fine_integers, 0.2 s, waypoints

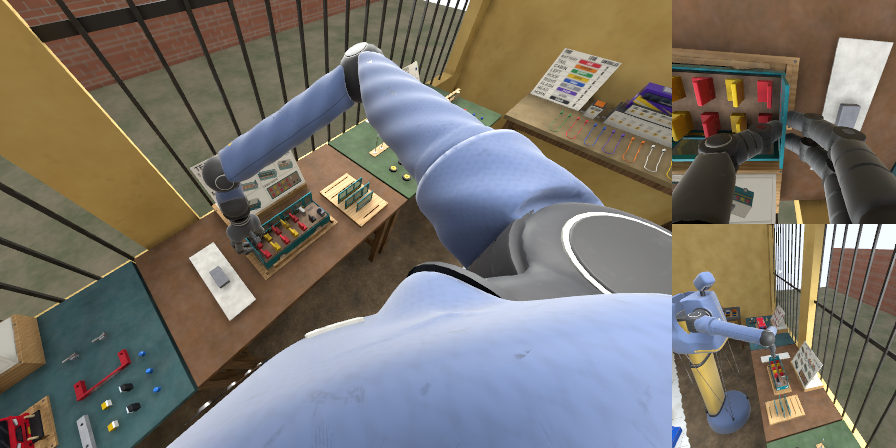R 627 66 158, 9 11 -99, -29 95 8, 0, tips 0 -12 176, 15 9 178, -15 10 178. Base. Head -27 57. Camera 121 -37 918, 49 -25 -84, -46 -89 0
62676,6566,15783,-4343,30070,1434,0,0,-1205,17612,1517,947,17769,-1517,960,17756,0,0,0,-4785,9866

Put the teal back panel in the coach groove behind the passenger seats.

62696,6591,15343,-4352,30192,1370,0,0,-271,17242,1517,93,17479,-1517,100,17382,3,-3,2,-4790,9865
